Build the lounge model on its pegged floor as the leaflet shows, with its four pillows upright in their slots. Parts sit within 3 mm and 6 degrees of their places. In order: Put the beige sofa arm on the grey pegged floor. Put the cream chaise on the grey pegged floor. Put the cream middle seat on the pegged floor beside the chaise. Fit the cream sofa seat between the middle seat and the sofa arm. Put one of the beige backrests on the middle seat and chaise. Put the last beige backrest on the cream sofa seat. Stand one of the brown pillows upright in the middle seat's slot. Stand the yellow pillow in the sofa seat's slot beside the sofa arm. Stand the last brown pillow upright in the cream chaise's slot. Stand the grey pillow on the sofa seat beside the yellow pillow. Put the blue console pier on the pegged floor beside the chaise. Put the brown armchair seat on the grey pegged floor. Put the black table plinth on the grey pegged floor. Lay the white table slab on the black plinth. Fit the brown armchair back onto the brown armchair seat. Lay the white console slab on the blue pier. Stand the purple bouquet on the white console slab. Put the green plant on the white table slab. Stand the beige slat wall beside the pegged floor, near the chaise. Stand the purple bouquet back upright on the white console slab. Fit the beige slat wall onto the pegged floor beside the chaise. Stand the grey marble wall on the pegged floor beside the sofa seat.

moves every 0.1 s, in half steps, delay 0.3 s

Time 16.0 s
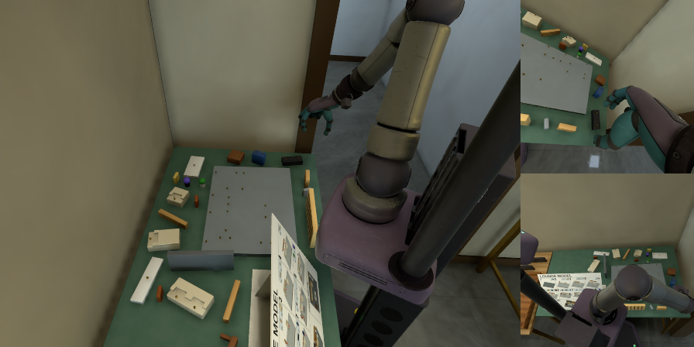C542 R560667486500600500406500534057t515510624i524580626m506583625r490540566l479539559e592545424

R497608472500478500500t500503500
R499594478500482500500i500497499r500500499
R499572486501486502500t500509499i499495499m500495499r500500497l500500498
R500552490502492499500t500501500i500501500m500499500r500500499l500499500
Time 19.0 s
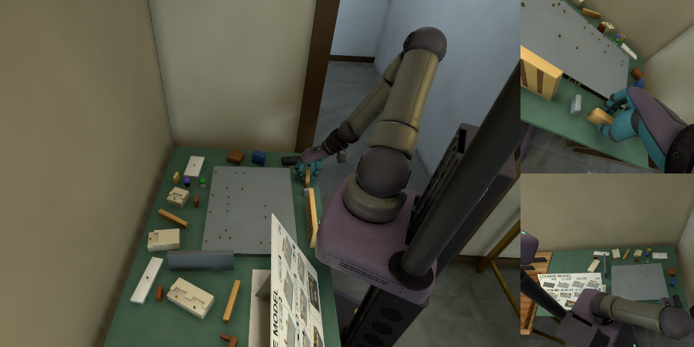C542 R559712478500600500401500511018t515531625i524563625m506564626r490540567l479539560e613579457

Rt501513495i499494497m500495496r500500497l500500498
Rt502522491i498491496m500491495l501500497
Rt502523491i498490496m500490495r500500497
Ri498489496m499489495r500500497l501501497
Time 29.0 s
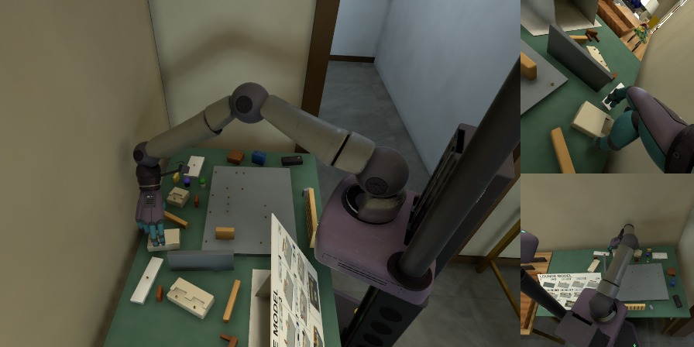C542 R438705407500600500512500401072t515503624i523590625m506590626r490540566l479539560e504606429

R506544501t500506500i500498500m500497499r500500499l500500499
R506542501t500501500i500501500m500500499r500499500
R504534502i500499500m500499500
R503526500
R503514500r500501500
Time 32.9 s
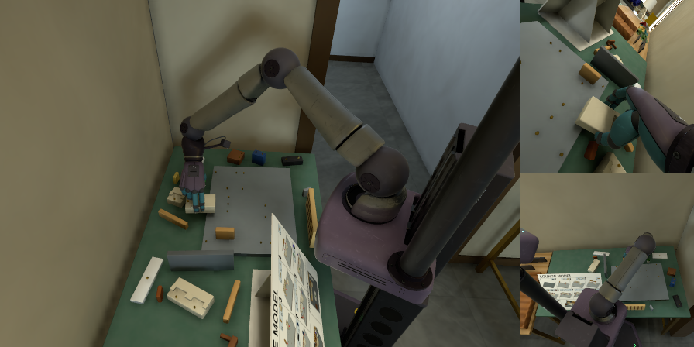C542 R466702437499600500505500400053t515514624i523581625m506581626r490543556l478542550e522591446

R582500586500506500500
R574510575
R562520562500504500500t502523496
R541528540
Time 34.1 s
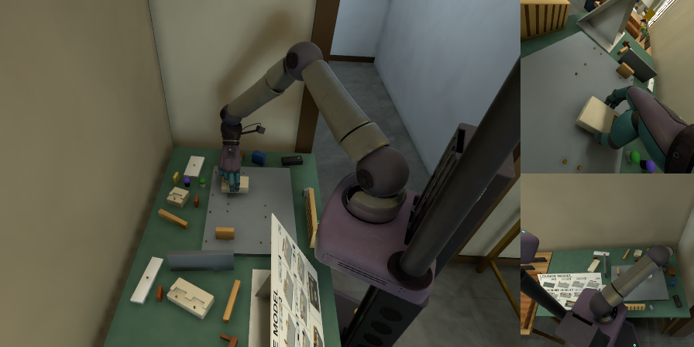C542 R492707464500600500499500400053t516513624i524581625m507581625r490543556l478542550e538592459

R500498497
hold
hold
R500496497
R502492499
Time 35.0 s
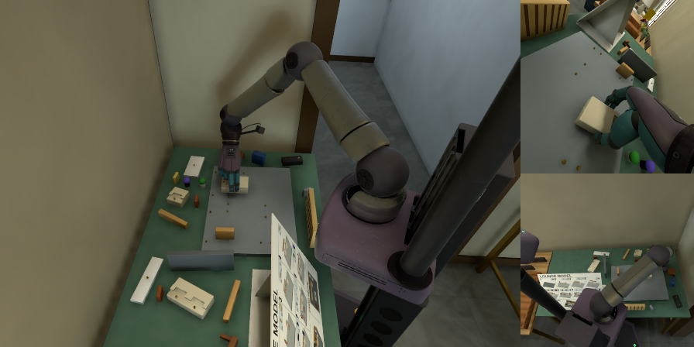C542 R491707464500600500499500400053t516513624i524581625m507581625r490543556l478542550e538591459

R499510498
R502510499
R502498499
hold
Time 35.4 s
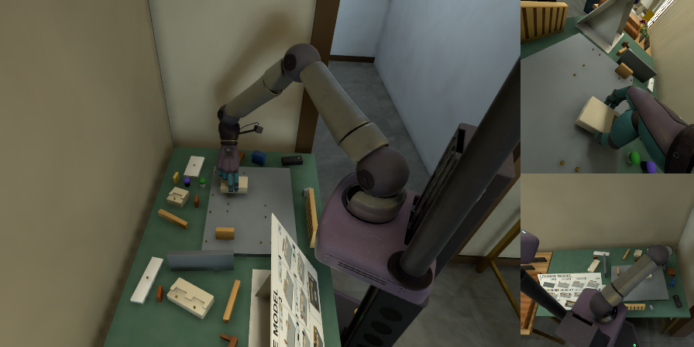C542 R491707463503600499500499400053t516513624i524581625m507581625r490543556l478542550e537593459

hold
hold
hold
hold
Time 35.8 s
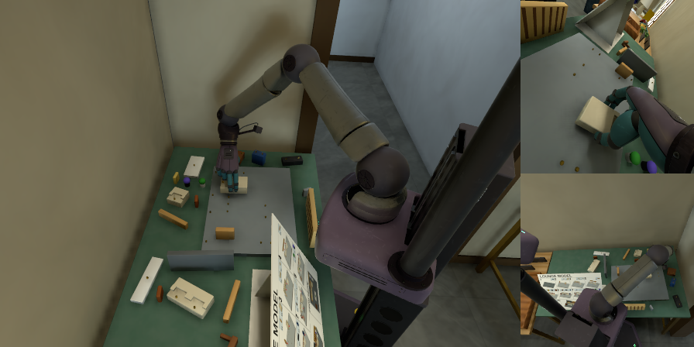C542 R490707463503600499499499400053t516513624i524581625m507581625r490543556l478542550e537593459

R503498500t502524496i499489499m499488498
R503496500
R503494500
R504494499
R504496499499498498500
R503502500
R503508500
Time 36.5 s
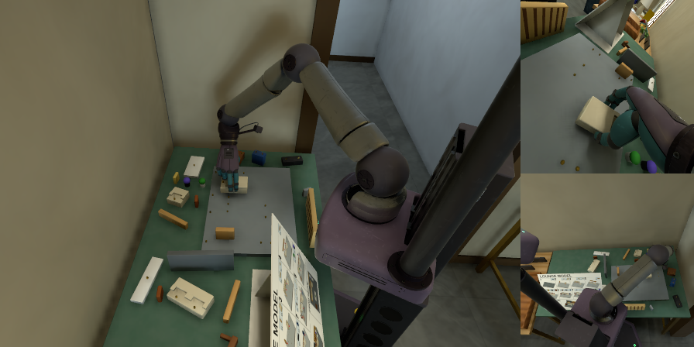C542 R491707464503600499499499400053t516513624i524581625m506581625r490543556l478542550e537593459

R502512499
R502512499
R502510499
R502510499
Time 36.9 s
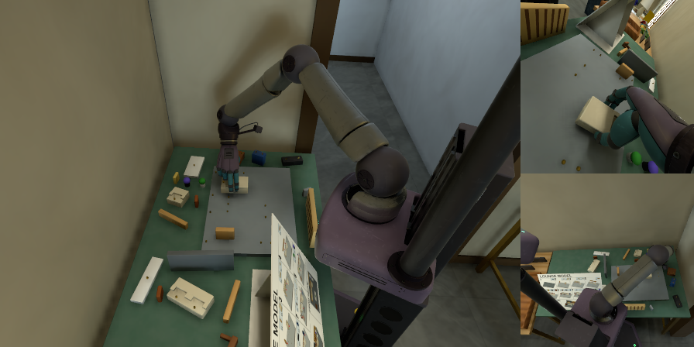C542 R491708464504600499500499400053t516513624i524581625m506581625r490543556l478542550e537593459

R502498499t501523496
hold
hold
hold
hold
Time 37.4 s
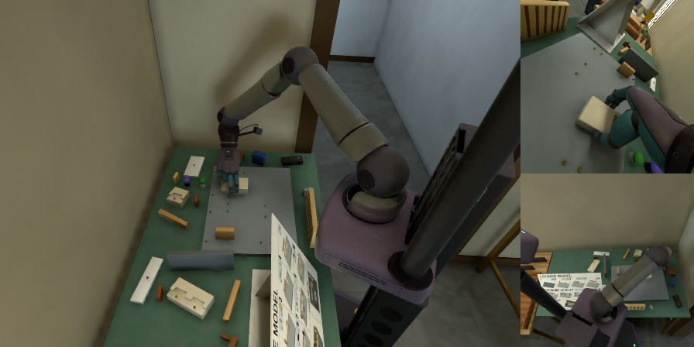C542 R491709464504600499500499400053t516513624i524581625m506581625r490543556l478542550e536595459

hold
Rt500518497i499492499m500491498
Rt500506500i500497500m500497500
Rt500499500i500501500m500501500
Rt500497500i500503500m500503500
Rt500496500i500505500m500505500
Rt500493500i500507500m500507500r500498504l501498502
Rt499495500i500504500m500504500l500498505
Ri500501500r500498507l500499504
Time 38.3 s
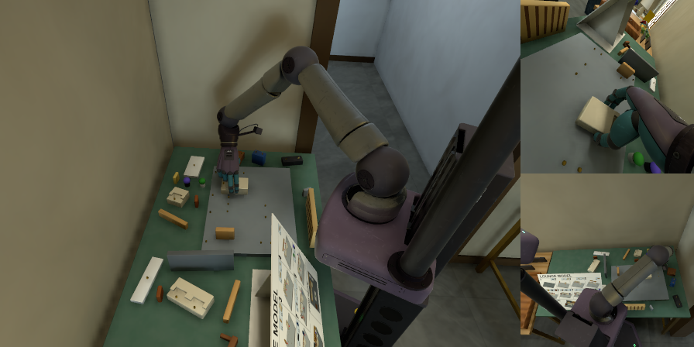C542 R491709464504600499500499400058t516511624i524584625m506583625r490543556l478542550e536595459

Rt499500500r500500504l500499505
Rr500500502
Rr500500502l501500504
Rl501500502
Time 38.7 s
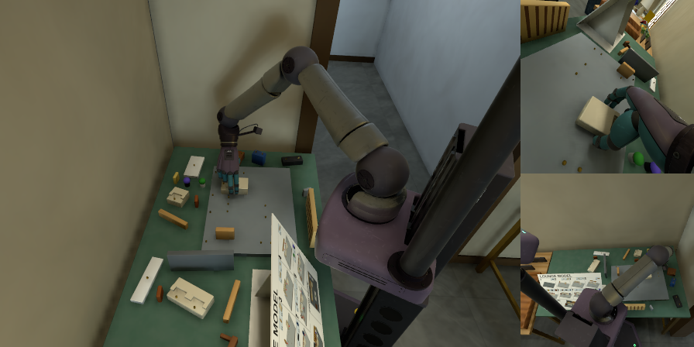C542 R491709464504600499500499400068t515505624i524588625m506588625r490541562l478540555e536595459

Rr500500502
Rr500500502l500500501
R502496499
R502478499r500499501
R496458498501502502500
R475444493501508502500
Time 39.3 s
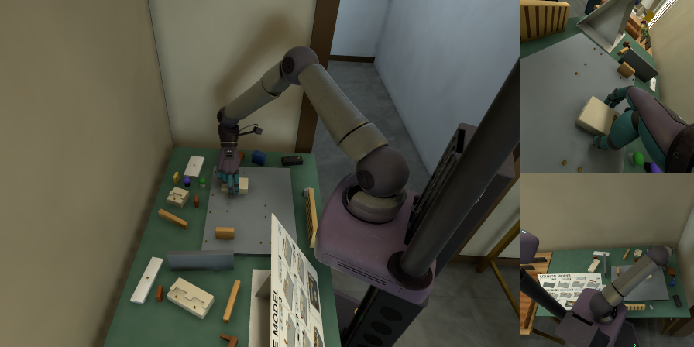C542 R491709464504600499500499400068t515506624i524588625m506588625r490541565l479539559e536595459

R448442486501514502500t500498500i500502500m500502500
R413456479501520502500
R390474473501524502500t500498500
R377490470501526502500
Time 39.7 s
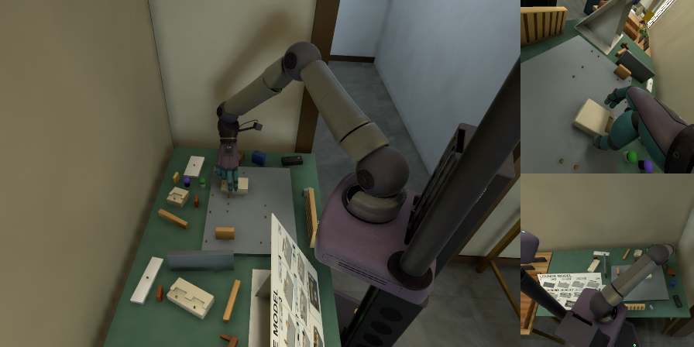C542 R490703464503600499499499400068t515506624i524588625m506588625r491540566l479539560e537591458

R375500470501526502500
R375504470501526504500
R376508468501526504500
R390516473502524503500
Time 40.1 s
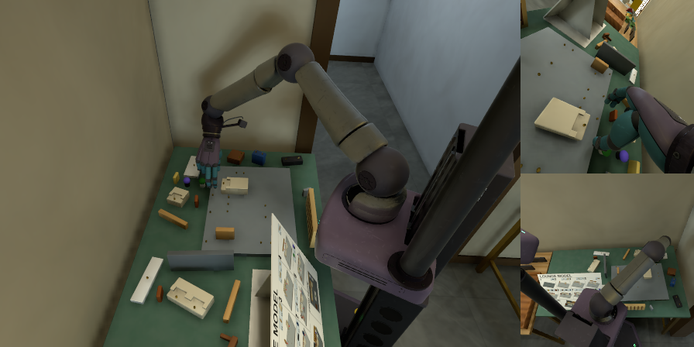C542 R472698460503600499485500401071t515504624i524590625m506590625r491540566l479539560e531592454

R408524478502522503500
R441532486502516503500
R470532492502510503500
R490524497
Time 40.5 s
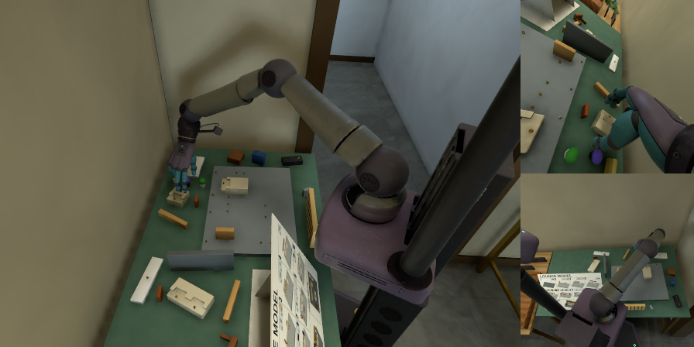C542 R450699455502600499470500405071t515504624i524590625m506590625r491540566l479539560e521601450

hold
hold
hold
Rt500497500i500503500m500503500
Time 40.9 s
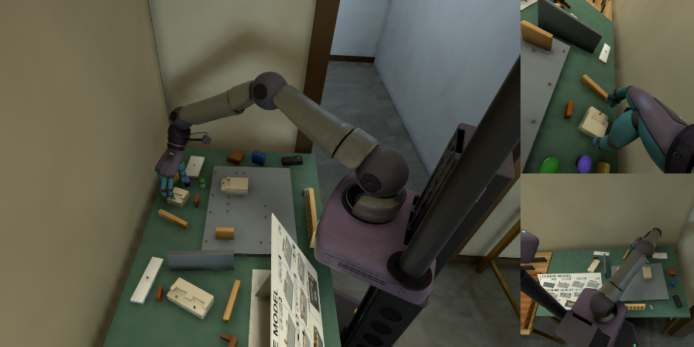C542 R442705453501600501463501407071t515504624i524590625m506590625r491540566l479539560e517608448

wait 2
Ri500501500
R503500500t500499500
R503514500498500501500
R503530500t500504500i500496500m500496500
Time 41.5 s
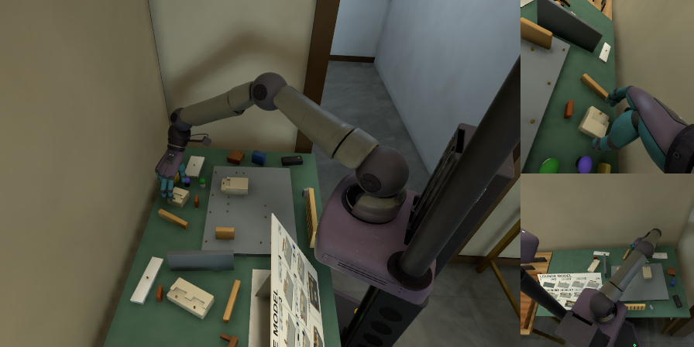C542 R441705453500600501463501407077t515501625i524593625m506593625r491540566l479539560e517608448

R502542499t500506501m500497500l500500499
R502542499t500504500m500497500l501500500
R502534499t500507500i500496500m500496499r500500499l500500499
R503526500t500500499i500499500m500499500r499500500l500500501
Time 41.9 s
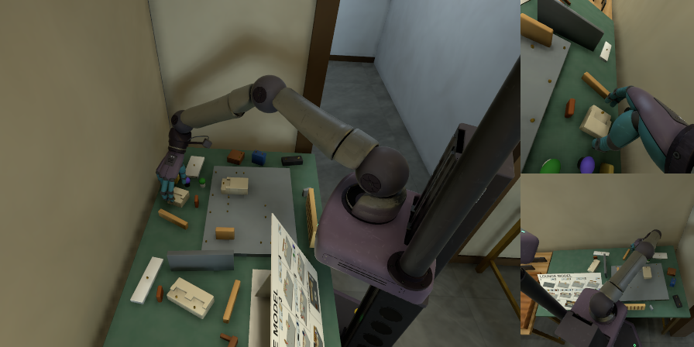C542 R442709453500600500463500407074t515502625i524591625m506591625r491540566l479539560e517610448

hold
R503506498r500500501
Ri500501500
Rt500506500i500494500m500494500
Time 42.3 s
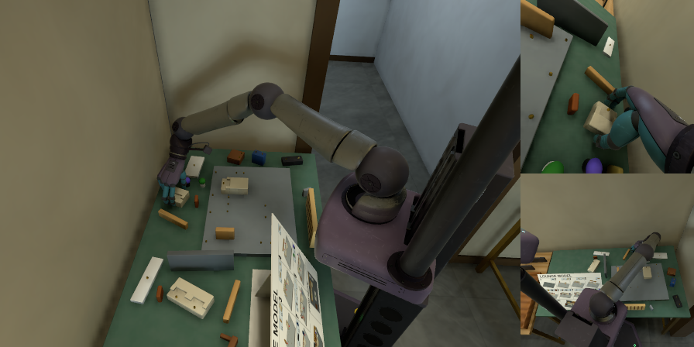C542 R441715453500600500463500407066t515507624i524588625m506588625r490540566l479539560e516615448

Ri500489500m500489500l500500499
Rt500506500i500495500
Rt500505500
R503498500t500506500i500498500m500499499r500500499
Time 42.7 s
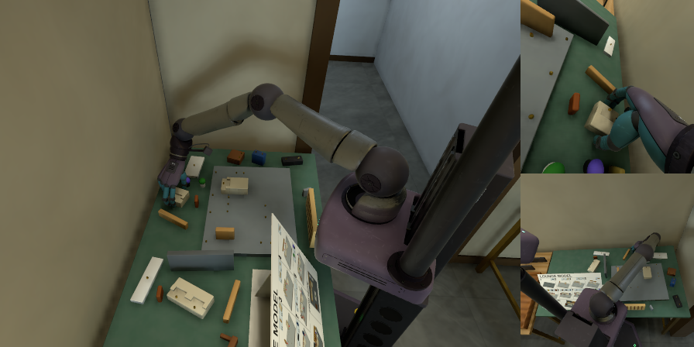C542 R441715453500600500463500407062t515508624i524585625m506585625r490540566l479539560e516616448

Rt501516499i499493500m500495499r500500497l501500498
Rt501524497i499488499m500490497
Rt502525496i499488498m500488497r500500497l501500497
Rt502525496i499486498m499486497r500500497
Rr500500497l501500498
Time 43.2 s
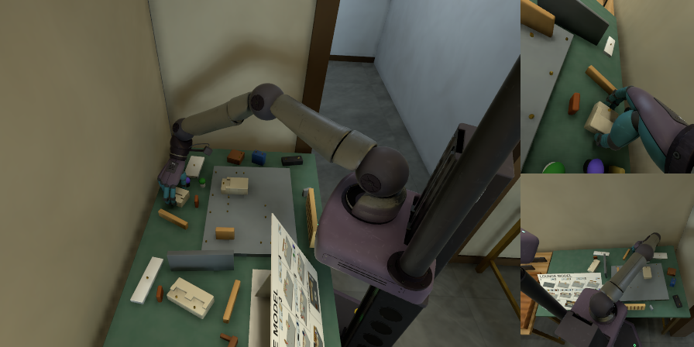C542 R442715453500600500463500407054t515512624i524581625m506581625r490540565l479539559e516616448

Rr500500497l500500498
Rm500487497r500500497l500500498
hold
Rm500488497r500501498l500501498
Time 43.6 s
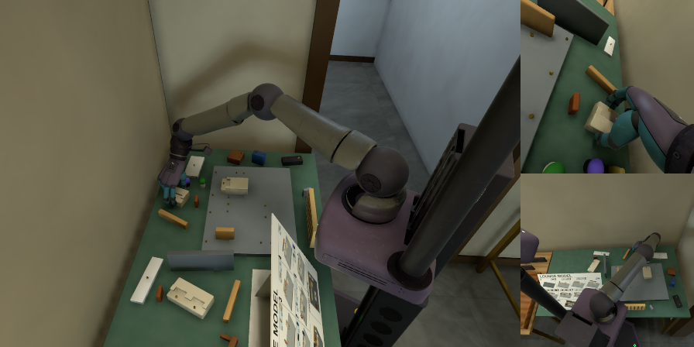C542 R442715453500600500463500407053t515512624i524580625m506580625r490540561l479539555e516616448

R502496499
R502478499
R504460499500502500500t501524496i499488499r499501498l500501499
R512448499498512501500
R523448498498524501500
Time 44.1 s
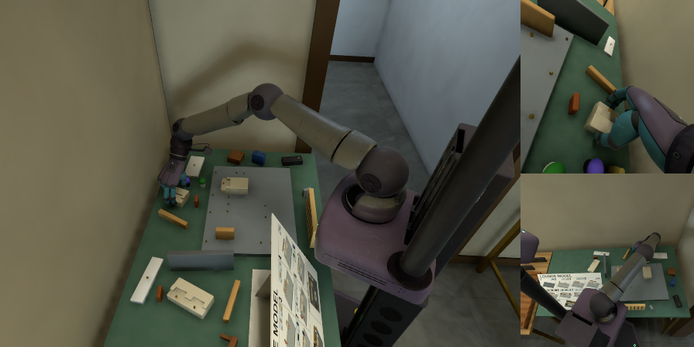C542 R441715453500600500463500407053t515512625i524580625m506580625r491541558l479540552e516616448

R538452498500534500500i499488498r500502499l500501499e540410511
R549458497500540500500e546406509
R558468495500542500500e553412509
R563474494500544500500
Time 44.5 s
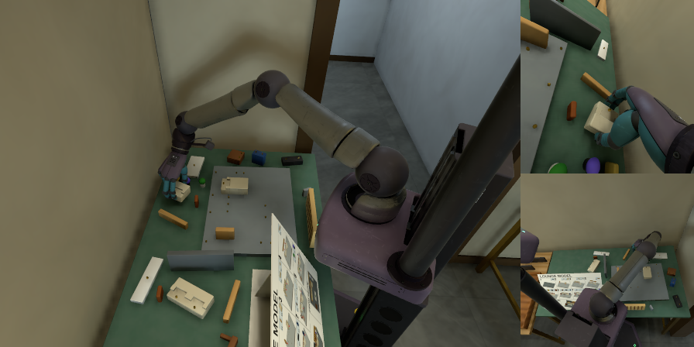C542 R444707453499600500454499411053t515512624i524580626m506580625r490541556l478541552e519607450

R563480494500544500500
R564482493500544500500
R564484493500544500500
R564486493500544500500
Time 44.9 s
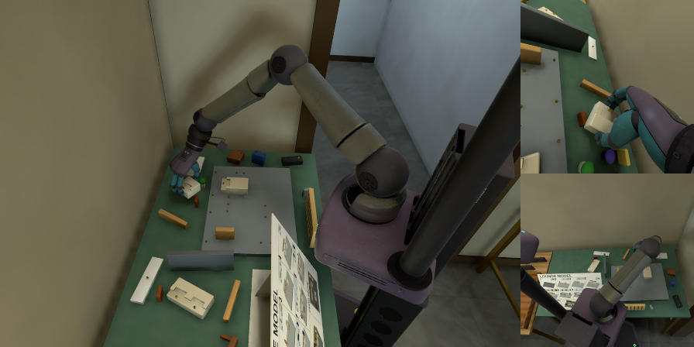C542 R453701452499600500433500426053t515512624i524580625m506580625r490543556l478542551e528591451

R565488495499544498500
R567488494499544498500
R567488494500544500500
R567490494500544500500
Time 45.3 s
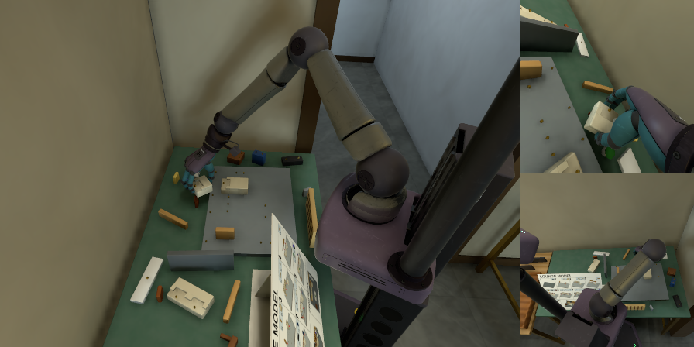C542 R464699451499600500415500447053t515512624i524580625m506580625r490543556l478542551e539580453

R567494494500544500500
R564500493500544500500
R557508493500540500500
R545516494500534500500
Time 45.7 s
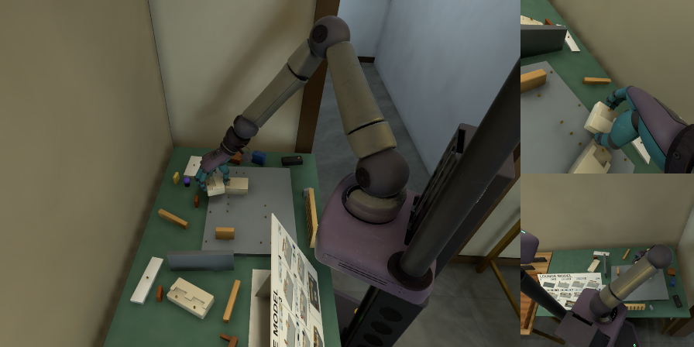C542 R476697450500600500404500472053t515512624i524580625m506580625r490543556l478542551e551574455

R528520497500524500500
R513520498500516500500
R506514498
hold
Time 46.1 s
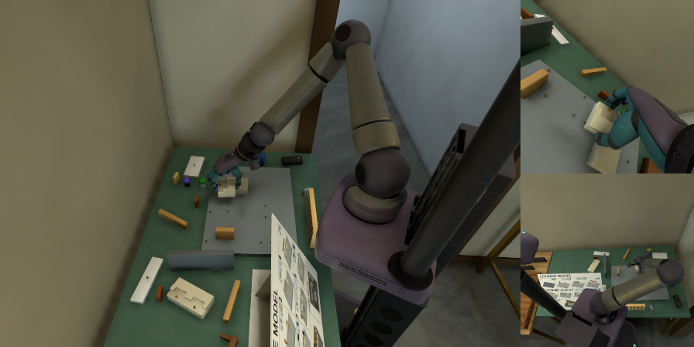C542 R485699449500600500400500496053t515512624i524580625m506580625r490543556l478542551e567578463

hold
hold
hold
R499500498500502497500
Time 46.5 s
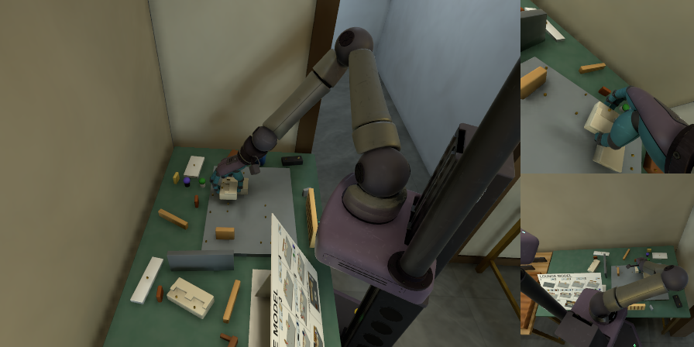C542 R486702449500600500400500501053t515512624i524580625m506580625r490543556l478542551e571584467

R497504500502502496500
R496508498
R499510498500500497500e494512505
R500512497e499516508
R502512499e501516509
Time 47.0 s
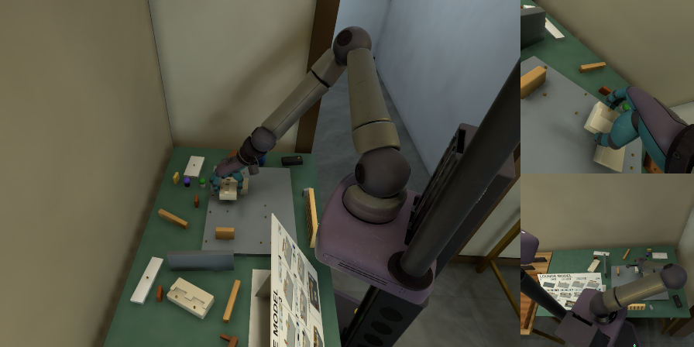C542 R486702449501600500400501502053t515512624i524580625m506580625r490543556l478542551e570583466

R502512499m500489498e501516509
R502512499e501516509
R502512499e501516509
R502510499e500516507
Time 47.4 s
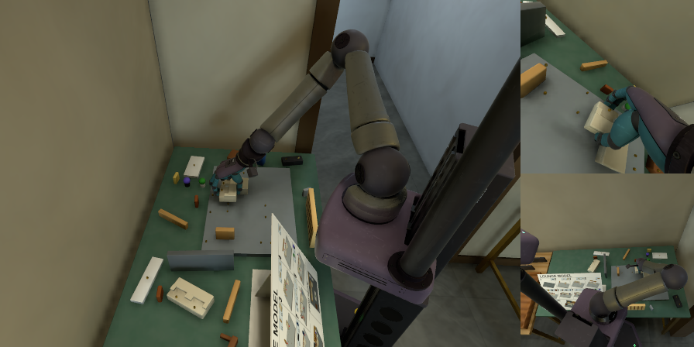C542 R486705449502600500400502501053t515512624i524580625m506580625r490543556l478542551e569586467

R502512499t502523496e500516507
R500512497e500518507
R502512499e500518507
R502510499e502516506
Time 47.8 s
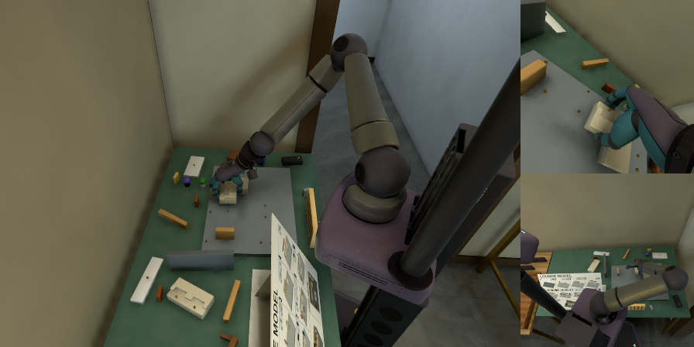C542 R486707449502600500400502502053t515512624i524580625m507580625r490543556l478542551e569589469

R502512499e503516508
R502512499e499514506
R502512499
R502512499
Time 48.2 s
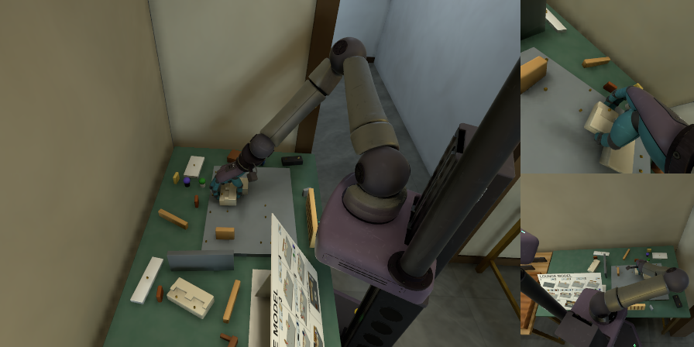C542 R486709449502600500400502501053t515512624i524580625m507580625r490543556l478542551e570592470

hold
R502498499
hold
hold
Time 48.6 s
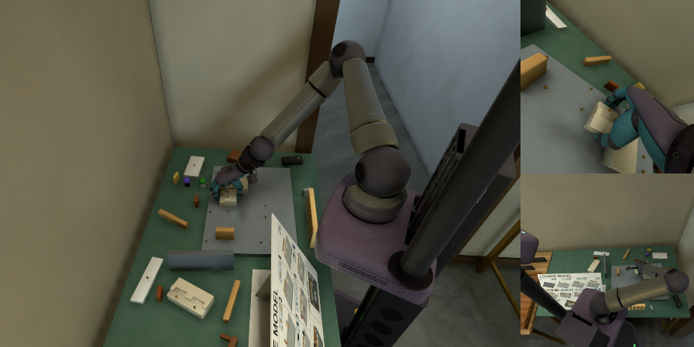C542 R486711449502600500400502501053t515512624i524579625m507579625r490543556l478542551e570594471

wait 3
Rt501512499i500495500m500495499
Rt500499500i500499500m500499500
Rt500498500i500502500m500502500
Rt500496500i500504500m500504500
Rt500494500i500508500m500508500r500499502l500499501
Rt500495500r500497503l501497503
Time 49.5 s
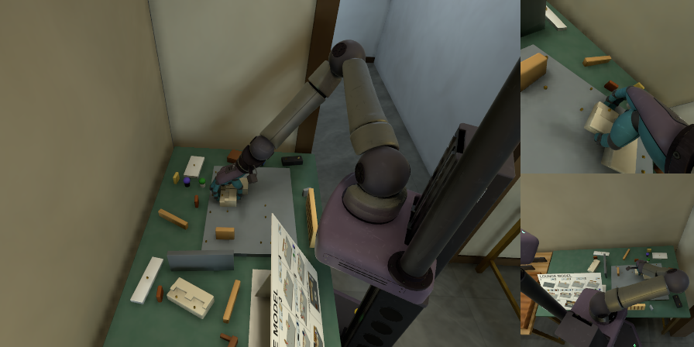C542 R486711449502600500400502501054t515511624i524580625m507580625r490543556l478542551e570594471

Rt500498500m500504500r500498506l500499504
Ri500501500r500499504l500499503
Rt500501500l500501504
Rr500500502l501499504
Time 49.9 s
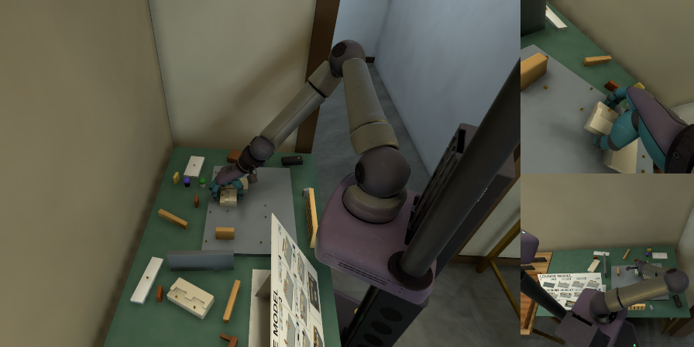C542 R486711449502600500400502502067t515505624i524587625m507587625r490541557l478541552e569594471

Rl501499504
Rr500500502
Rr500500502
Rr500500502
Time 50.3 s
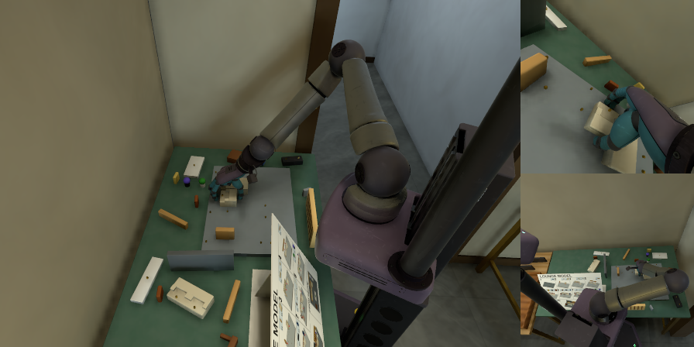C542 R486711449502600500400502501068t515505624i524588625m507588625r490540562l478540557e569594471

R502488499r500500502
R500468497
R499444488500494500500
R495426472500484500500
R489422444498474501500t500495500i500505500m500505500
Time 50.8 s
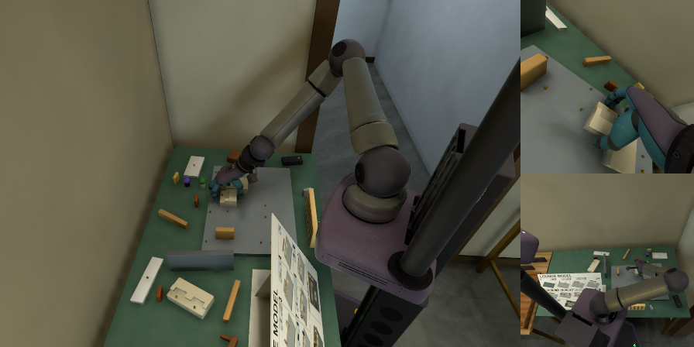C542 R486710449502600500400502502068t515505624i524588625m507588625r490540565l479539560e569593471

R482430414498468501500
R478446390498462501500
R474462378500460500500
R474476371500460500500
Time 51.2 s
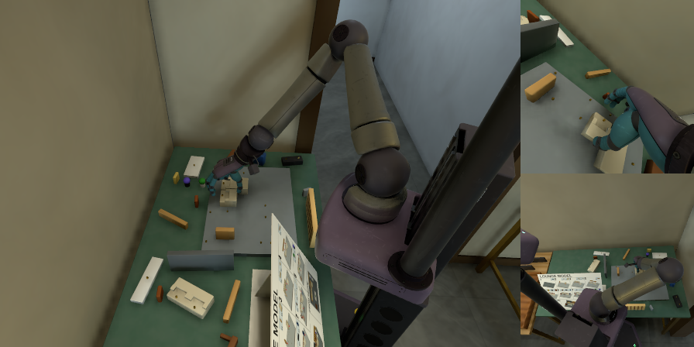C542 R485698443502600500400502491073t515503624i524591625m507591625r490540566l479539560e565578463

R473486369500460500500
R473492369498460501500
R473494369498458501500
R472496369498460501500
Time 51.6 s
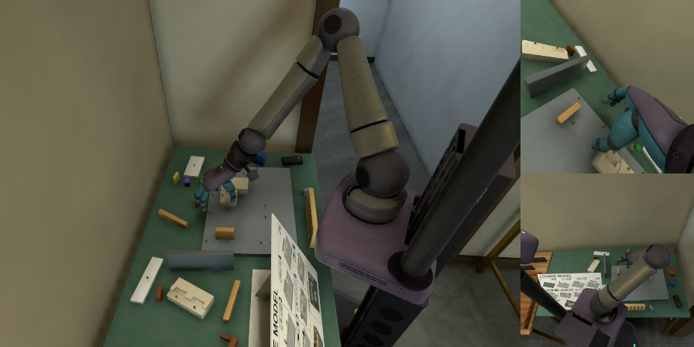C542 R480691421501600501405502467077t515501624i524593625m507593625r490540566l479539560e555569452

R472498369500460503500
R472502369498460501500e419502432
R474506371498460501500e418504424
R474514371498460501500
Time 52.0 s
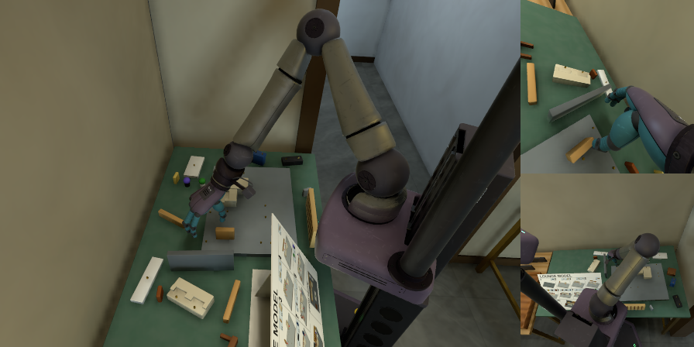C542 R474690398501600501417501445077t515501624i524593625m507593625r490540566l479539560e542567444

R473526374498460501500
R477540389498462501500
R483552411498466501500
R491556443500474503500
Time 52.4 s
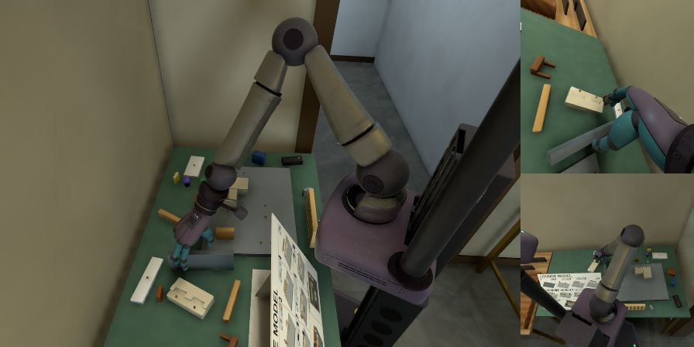C542 R469692375501600500433500426077t515501624i524593625m507593625r490540566l479539560e527568431

R496550471498482501500
R500536490500488500500
hold
hold
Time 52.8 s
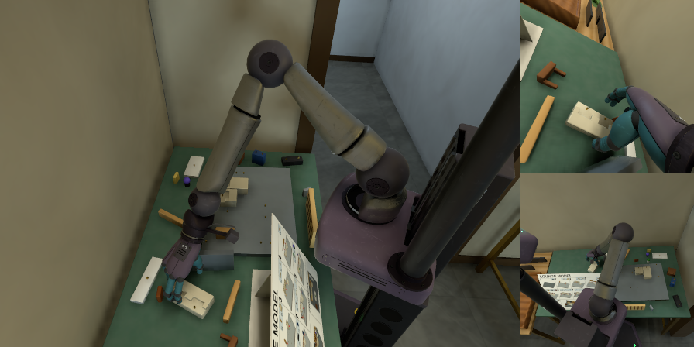C542 R466702360500600500449500414077t515501624i524593625m507593625r490540566l479539560e514577422

hold
hold
hold
hold
hold
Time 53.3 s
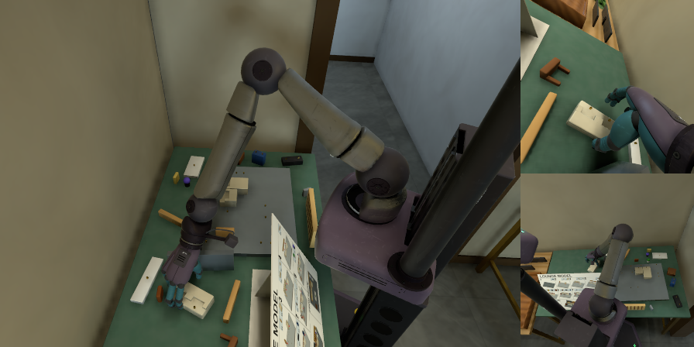C542 R465705359501600500452500412077t515501624i524593625m507593625r490540566l479539560e511581421

R504498502
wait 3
R503516500
R503532500500500503500t500504500i500496500m500496500
R503544500t501506500i500497500m500497500
R502542503t500503500i500497500m500497500
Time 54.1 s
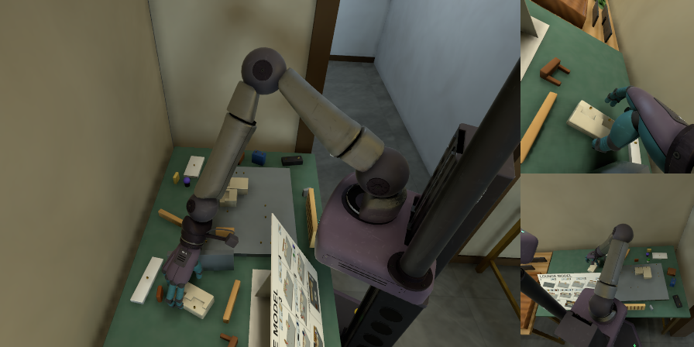C542 R466705359500600500452500412077t515501624i524593625m507593625r490540566l479539560e511581421

R503534500t500508500i500495500m500496500r500500499l500500499
R503526500t500499500i500499500m500499500r500500501l500501500
Rt500499500l500500501
Rr500500501l500500501
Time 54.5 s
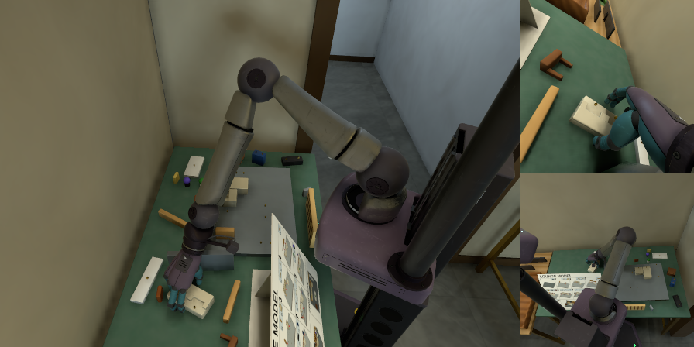C542 R466713360500600500452499412070t515505624i524589625m507590625r490540566l479539560e509588425

hold
Rt500505500i500494500m500494500
Rt500502500i500499500m500499500
Rt500510500i499495500m500495500r500500498l500500498
Rt500504500i500495500m500495500r500500499l500500499
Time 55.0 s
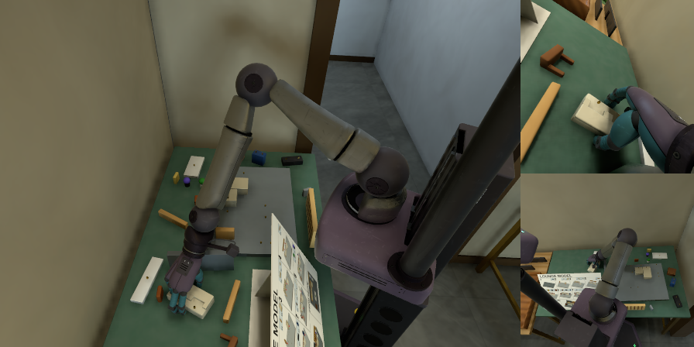C542 R466715360499600500452499412068t515505625i524589625m507589625r490540567l478539560e508592427

Rt500504500i500495500
Rt500498500i501500500m500499500r500500501
Rt501509499i500497500m500497499r500500499
Rt501519497i499492499m499492498r500500497l501501498
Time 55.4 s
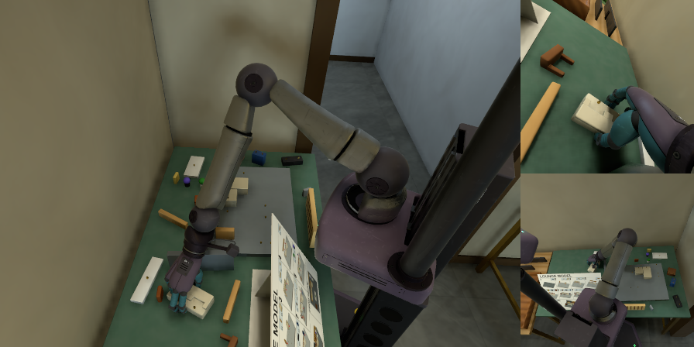C542 R466715360499600500452499412057t515512625i523583625m507583625r490540565l478539559e508592427

Rt502526496i499488499m499489498
Rt501523496i499488499r500500497l501501497
Rt501525495i499486498m500487497r500500497
Rl500500498
Rr500500497l500500498
hold
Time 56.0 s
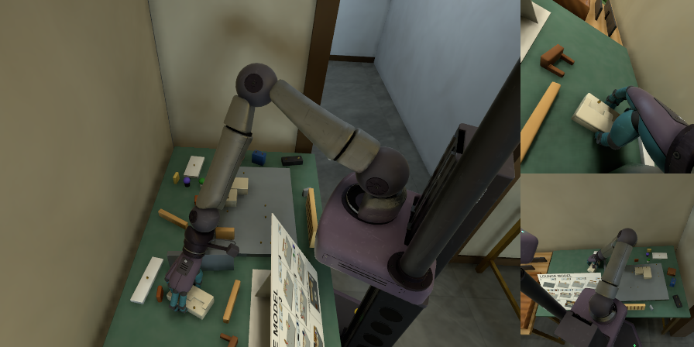C542 R466715360499600500452499412053t515514624i524582625m506582625r490540562l479540556e508592427

R503496500r500501497l500501498
R503478500
R503458500500502500500t502524496i499487499m500488498l500501498
R503442500500512500500t502523496i499488499r499501499l500501498
R505434504500524500500r499501499
